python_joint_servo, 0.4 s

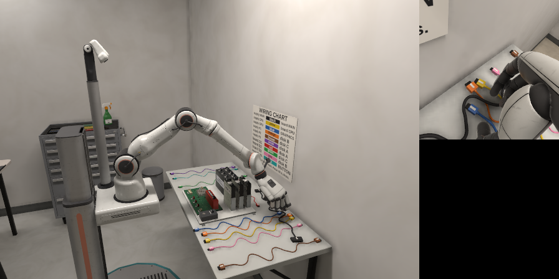R joints 13 48 82 142 -32 -72, 793 -213 57, 20 16 -97, 35 -93 -8, 34, tips 21 29 162, 22 106 164, 9 62 105, -14 58 93, -30 56 84. Torso joints 535. Base. Camera 26 -1247 814, 33 90 -29, 94 -35 -1
arm.servo_j([0.221, 0.841, 1.435, 2.482, -0.566, -1.263])
arm.gripper.move(0.034)
arm.move_thumb(0.021, 0.029, 0.162)
arm.move_index(0.022, 0.106, 0.164)
arm.move_middle(0.009, 0.062, 0.105)
arm.move_ring(-0.014, 0.058, 0.093)
arm.move_little(-0.030, 0.056, 0.084)
torso.move(0.535)
base.move(0.000, 0.000, 0.000)

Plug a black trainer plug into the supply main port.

arm.servo_j([0.302, 0.811, 1.430, 2.484, -0.480, -1.747])
arm.gripper.move(0.036)
arm.move_thumb(0.021, 0.027, 0.165)
arm.move_index(0.021, 0.107, 0.166)
arm.move_ring(-0.014, 0.058, 0.094)
arm.move_little(-0.030, 0.056, 0.085)
